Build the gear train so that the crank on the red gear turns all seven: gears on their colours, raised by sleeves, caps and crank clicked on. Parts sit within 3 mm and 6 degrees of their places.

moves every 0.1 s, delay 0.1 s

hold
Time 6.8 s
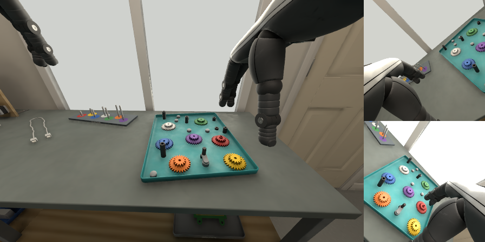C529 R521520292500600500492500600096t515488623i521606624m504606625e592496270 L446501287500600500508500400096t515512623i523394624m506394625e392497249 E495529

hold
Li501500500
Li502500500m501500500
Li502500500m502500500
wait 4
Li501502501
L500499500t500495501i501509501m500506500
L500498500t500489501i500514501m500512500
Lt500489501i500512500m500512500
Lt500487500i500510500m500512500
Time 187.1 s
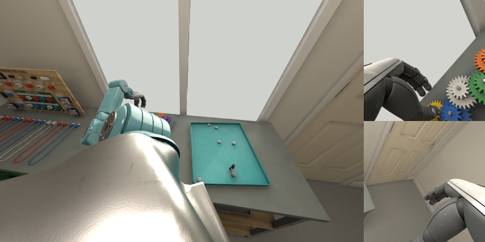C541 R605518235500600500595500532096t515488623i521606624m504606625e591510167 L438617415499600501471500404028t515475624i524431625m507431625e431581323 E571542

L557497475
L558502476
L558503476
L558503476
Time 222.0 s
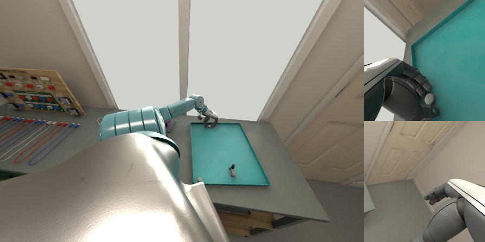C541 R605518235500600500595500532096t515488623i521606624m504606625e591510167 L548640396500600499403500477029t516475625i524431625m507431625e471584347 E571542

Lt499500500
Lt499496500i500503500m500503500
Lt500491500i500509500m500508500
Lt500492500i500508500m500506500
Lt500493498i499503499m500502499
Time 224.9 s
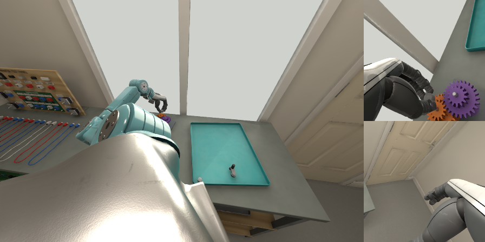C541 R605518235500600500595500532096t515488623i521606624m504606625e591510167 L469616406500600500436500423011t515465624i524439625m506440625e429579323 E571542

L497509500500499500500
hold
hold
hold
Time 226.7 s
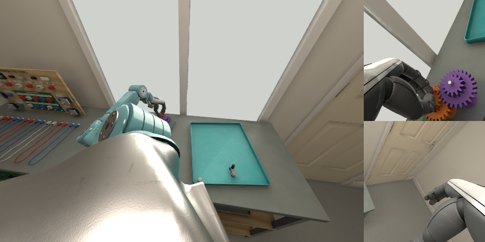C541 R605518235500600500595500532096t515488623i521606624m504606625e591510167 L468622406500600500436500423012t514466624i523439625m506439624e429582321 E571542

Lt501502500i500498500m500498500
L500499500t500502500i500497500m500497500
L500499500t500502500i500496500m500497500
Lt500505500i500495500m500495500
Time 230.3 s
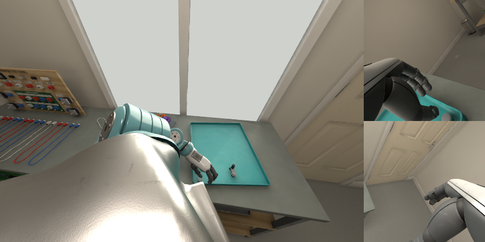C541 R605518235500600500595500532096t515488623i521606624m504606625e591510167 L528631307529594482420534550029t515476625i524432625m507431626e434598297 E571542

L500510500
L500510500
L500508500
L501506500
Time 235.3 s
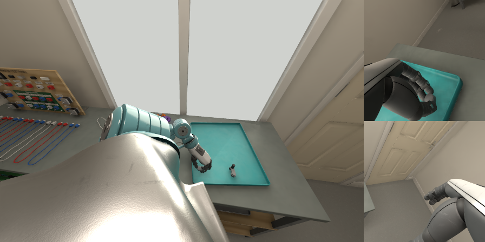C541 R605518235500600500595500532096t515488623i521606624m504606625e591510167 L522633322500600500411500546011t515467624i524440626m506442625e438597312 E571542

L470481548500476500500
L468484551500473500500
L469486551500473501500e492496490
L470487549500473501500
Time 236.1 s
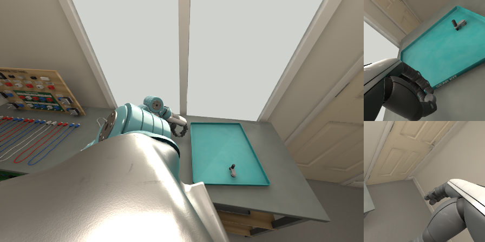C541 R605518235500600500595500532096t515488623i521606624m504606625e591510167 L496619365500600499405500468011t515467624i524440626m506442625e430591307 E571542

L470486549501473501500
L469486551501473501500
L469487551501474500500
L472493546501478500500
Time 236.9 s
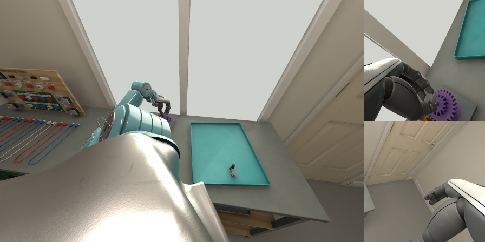C541 R605518235500600500595500532096t515488623i521606624m504606625e591510167 L476614396500600499436500423011t515467624i524440626m506442625e432587317 E571542

L500504500
hold
L500500500500500500500
hold
L501502500
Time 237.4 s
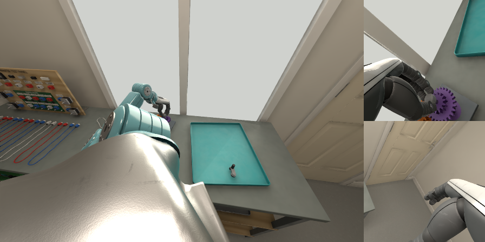C541 R605518235500600500595500532096t515488623i521606624m504606625e591510167 L476616397500600500437500423011t515467624i524440626m506442625e432588317 E571542

L501504501
L500506501
L500506500
L500506500
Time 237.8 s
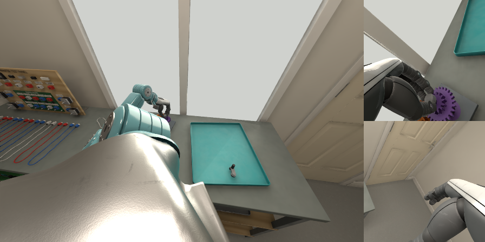C541 R605518235500600500595500532096t515488623i521606624m504606625e591510167 L476618397500600500436500423011t515467624i524440626m506442625e432589317 E571542

L500505500
L500503500
hold
hold
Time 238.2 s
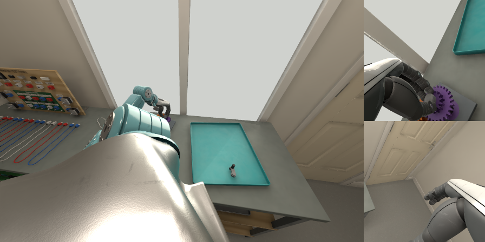C541 R605518235500600500595500532096t515488623i521606624m504606625e591510167 L476619397500600500436500423011t515467624i524441626m506442625e433589316 E571542

Lt500492498i499505498m500503499
L500499500t500499500i500501500m500501500
Lt500501500i500499500m500499500
L500499500t500501500i500498500m500498500
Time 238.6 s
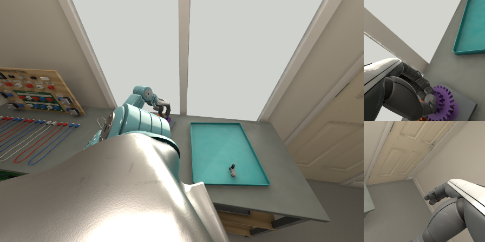C541 R605518235500600500595500532096t515488623i521606624m504606625e591510167 L476619397500600500436500423013t514469624i524440626m506442626e433589316 E571542

Lt500502500i500498500m500498500
Lt500502500i500497500m500497500
Lt500506500i500493500m500493500
Lt501504500i500494500
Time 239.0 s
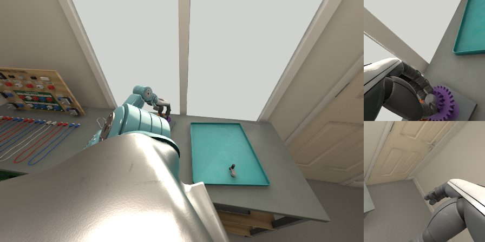C541 R605518235500600500595500532096t515488623i521606624m504606625e591510167 L476619397500600500436500423018t514471624i524437626m506439625e433589316 E571542

Lt501502500m500495500
Li500499500
hold
L500499500
L500493499
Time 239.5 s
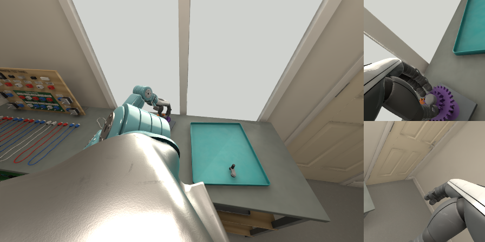C541 R605518235500600500595500532096t515488623i521606624m504606625e591510167 L476619397500600500436500423027t515474624i524432626m506432625e433589316 E571542

L503487497500501499500
L512484489500504500500
L522485479500507500500t500502500i500499500m500498500
L534492469500510500500t500503500i500498500m500497500
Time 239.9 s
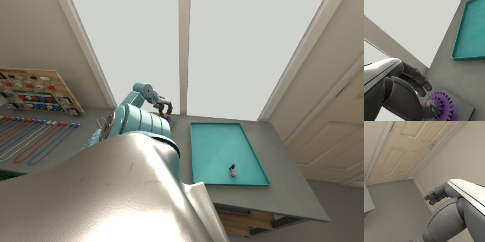C541 R605518235500600500595500532096t515488623i521606624m504606625e591510167 L480614394500600500434500425027t515474624i524432626m506432625e432588317 E571542

L541501461500512500500
L545506458500514500500
L545507457499516500500
L545507457499517499500
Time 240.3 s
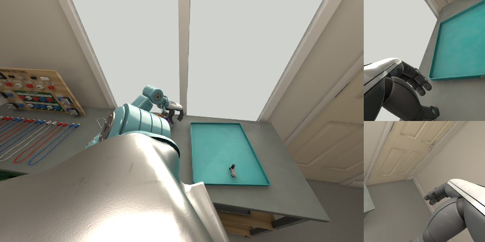C541 R605518235500600500595500532096t515488623i521606624m504606625e591510167 L497614378500600501421500439032t515477624i524430626m506430626e432590314 E571542

L545508458499517499500e510509502
L545508458500517499500
L545508458500517500500
L545507458499517500500
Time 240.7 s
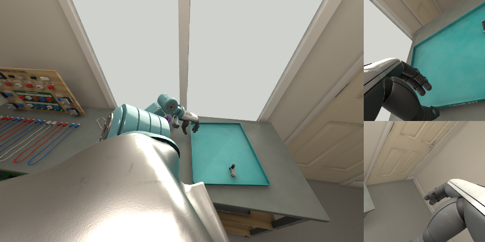C541 R605518235500600500595500532096t515488623i521606624m504606625e591510167 L516617360500600501408500460032t515477624i524430626m506429626e436593315 E571542

L545507458499517500500
L545507458499517499500
L545508457500517499500e529509517
L545508457500517499500e535511516
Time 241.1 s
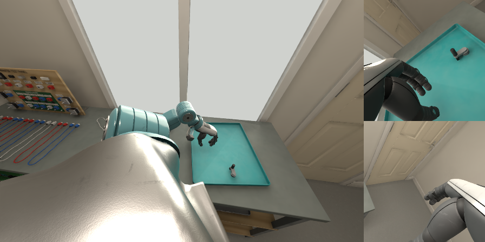C541 R605518235500600500595500532096t515488623i521606624m504606625e591510167 L538621339500600500401500487032t515477624i524430626m506429626e448597324 E571542

L545507458500516499500e540511514
L545509459499515500500e544512510
L543511460499513500500e545514503
L536517467499510499500
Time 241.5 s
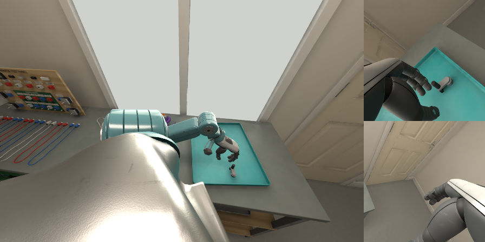C541 R605518235500600500595500532096t515488623i521606624m504606625e591510167 L554624324499600500400499507032t515477624i524430626m506429626e461600328 E571542

L526523476500508499500
L514523488
L504518496
L500510500499500500500
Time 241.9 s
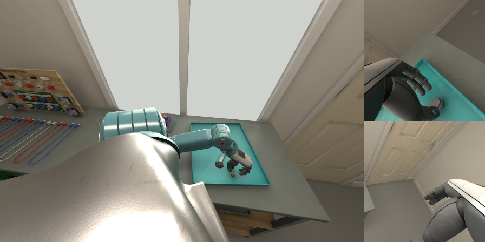C541 R605518235500600500595500532096t515488623i521606624m504606625e591510167 L563633315500600500401500516032t515477624i524430626m506429626e472605326 E571542

hold
hold
L500500500
L500501500
L500505500
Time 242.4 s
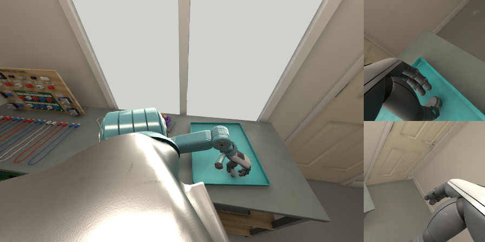C541 R605518235500600500595500532096t515488623i521606624m504606625e591510167 L563634315500600500401500516032t515477624i524430626m506429626e471605325 E571542

L499509500
L499512500
L500512500
L500508500
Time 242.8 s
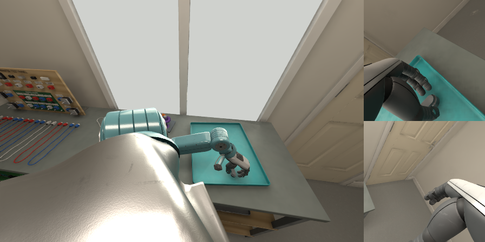C541 R605518235500600500595500532096t515488623i521606624m504606625e591510167 L563637315500600500401500516032t515477624i524430626m506429626e470606324 E571542

hold
hold
Lt500496500i500505500m500503500
Lt500491500i500510500m500509500
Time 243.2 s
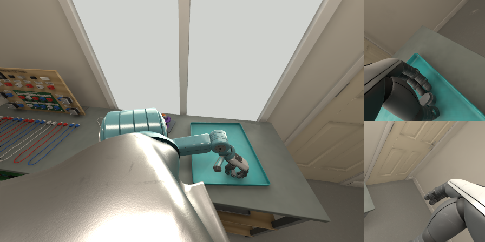C541 R605518235500600500595500532096t515488623i521606624m504606625e591510167 L563640315500600500401500516032t515477624i524430626m506430626e470606324 E571542

Lt500487500i500512500m500512500
Li500508500m500508500
Lt500500499i500503499m500501499
Lt501494498i499505498m500503498
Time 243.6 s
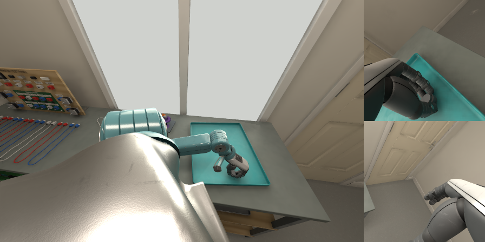C541 R605518235500600500595500532096t515488623i521606624m504606625e591510167 L563639315500600500401500516016t515469625i524440627m506438626e470606324 E571542

Lt501488496i498507497m500506497
Lt502483494i498508497m499507497
hold
Lt502483495i499509497m499507497
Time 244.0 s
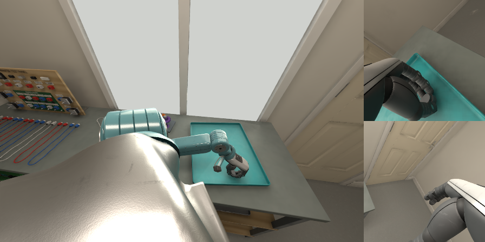C541 R605518235500600500595500532096t515488623i521606624m504606625e591510167 L563640315500600500401500516014t515468624i524440626m506439625e470606324 E571542

Lt501484495
hold
hold
L499493501
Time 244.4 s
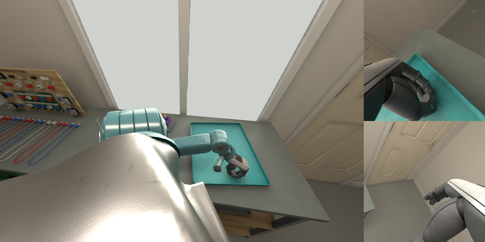C541 R605518235500600500595500532096t515488623i521606624m504606625e591510167 L563640315500600500401500516013t515468624i525441626m506439625e470606324 E571542

L496486503501499500500
L485479511501496500500
L472477519500492500500
L459482528500489500500e458485500
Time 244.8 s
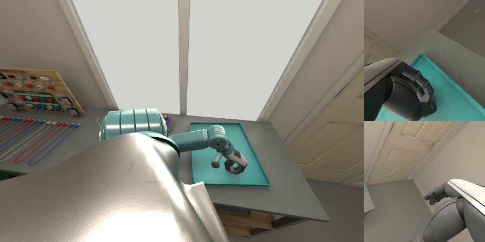C541 R605518235500600500595500532096t515488623i521606624m504606625e591510167 L559633319500600500401500512013t515468624i525441626m506439625e467604326 E571542

L451489533500487500500e449483492
L448493535500485500500e447482485
L447495536500484500500e450482479
L447497537500484501500e456483473
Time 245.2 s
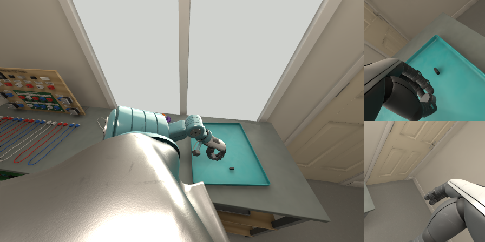C541 R605518235500600500595500532096t515488623i521606624m504606625e591510167 L539628332501600500400501492013t515468624i525441626m506439625e448597323 E571542

L447497537500483501500e462484470
L447497536501482501500
L447497536501482501500
L448496536500482500500
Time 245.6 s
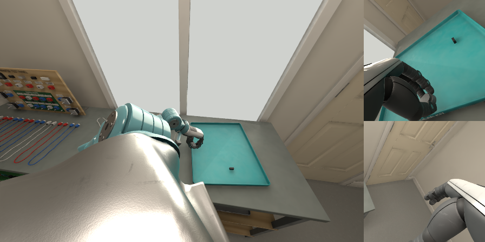C541 R605518235500600500595500532096t515488623i521606624m504606625e591510167 L516627347500600500405500468013t515468624i525441626m506439625e431590311 E571542

L448496536500482500500
L447497536500481501500
L447497536500481501500
L447496537501481501500
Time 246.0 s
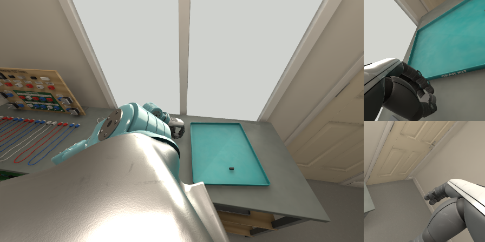C541 R605518235500600500595500532096t515488623i521606624m504606625e591510167 L494625363500600500418500443013t515468624i525441626m506439625e423585301 E571542

L448496537501481501500
L448497536500482500500
L448497536500482500500
L447496536501482501500
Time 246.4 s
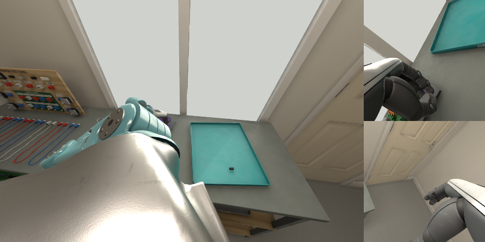C541 R605518235500600500595500532096t515488623i521606624m504606625e591510167 L471623378501600500436500424013t515468624i525441626m506439625e420582299 E571542

L448496536501482501500
L448496536500482501500i497510497
L448496536500483501500
L448496537501483501500
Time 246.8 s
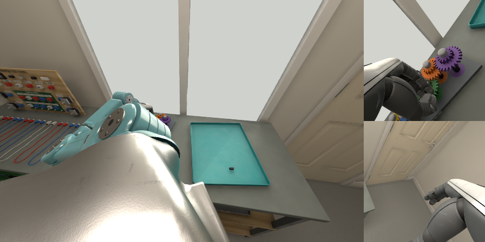C541 R605518235500600500595500532096t515488623i521606624m504606625e591510167 L449621393500600500458500409013t515468624i524441626m506439625e420579302 E571542

L448496537501484501500
L448498537500485501500
L449501535500486501500
L456510531501488501500
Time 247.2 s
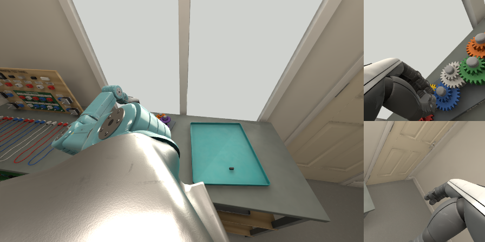C541 R605518235500600500595500532096t515488623i521606624m504606625e591510167 L427620409500600500479500402013t515468624i524440626m506439625e421576313 E571542

L465518525501490501500
L480521515500494501500
L493518507
L499511502
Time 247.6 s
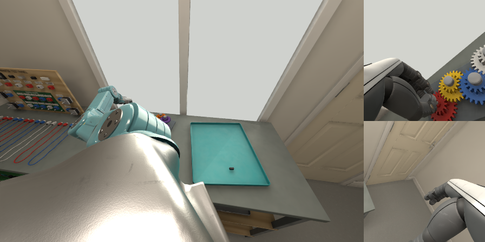C542 R605518235500600500595500532096t515488623i521606624m504606625e591510167 L414628417500600500491500400013t515468624i524440626m506439625e426574324 E571542

L500504500501500501500
L501501500
hold
hold
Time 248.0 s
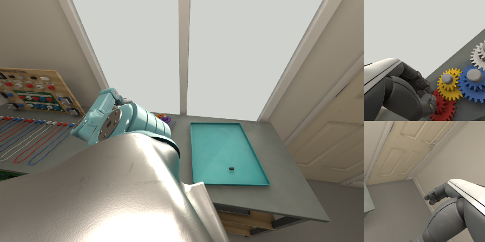C541 R605518235500600500595500532096t515488623i521606624m504606625e591510167 L414629417499600500492500400013t515468624i524440626m506439625e427575324 E571542

L500500500
L500501500
L500503500
L501505501499500500500
L501506500
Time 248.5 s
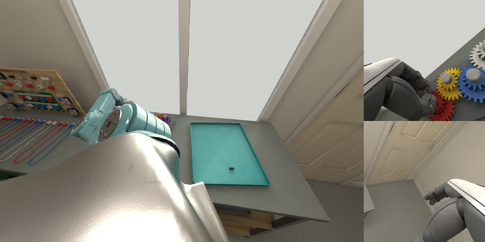C541 R605518235500600500595500532096t515488623i521606624m504606625e591510167 L414630417499600500491500400013t515468624i524440626m506439625e427575324 E571542

L500506500
L500505500
L500504501
L500503500
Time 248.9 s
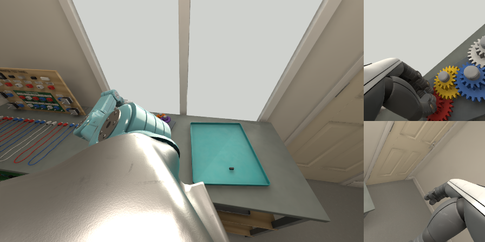C541 R605518235500600500595500532096t515488623i521606624m504606625e591510167 L414632418499600500491500400013t515468624i524440626m506439625e428576325 E571542

hold
L500500500
hold
Lt500489497i499507497m501505498
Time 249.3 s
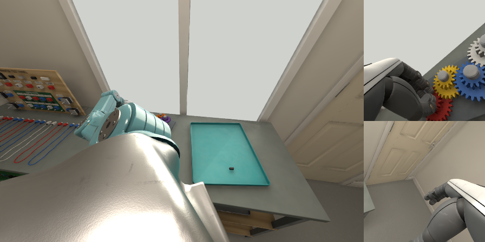C541 R605518235500600500595500532096t515488623i521606624m504606625e591510167 L414633418499600500492500400013t515468624i524440626m506439625e428576325 E571542

L500499500t500497499i500502499m500501499
Lt500501500i500499500m500499500
L500499500t500501500i500498500m499499500
L500499500t500501500i499498500m500498500
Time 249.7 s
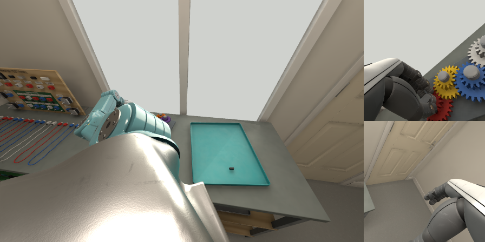C541 R605518235500600500595500532096t515488623i521606624m504606625e591510167 L414632418499600500491500400017t514470624i524439626m506438625e428576325 E571542

Lt500502500i500497500m500497500
Lt501506500i500492500m500494500
Lt501506500
Lt501503500m500497500
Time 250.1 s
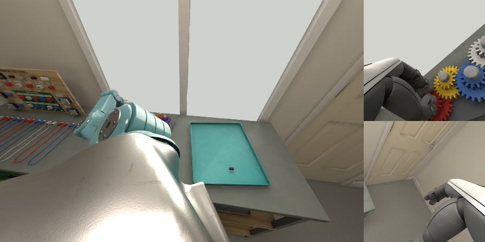C541 R605518235500600500595500532096t515488623i521606624m504606625e591510167 L414632418499600500491500400028t515475624i524432626m506432625e428576325 E571542

Lm501499500
L500499500
L500494500501500499500
L500487499503499498500
L499478498508498496500
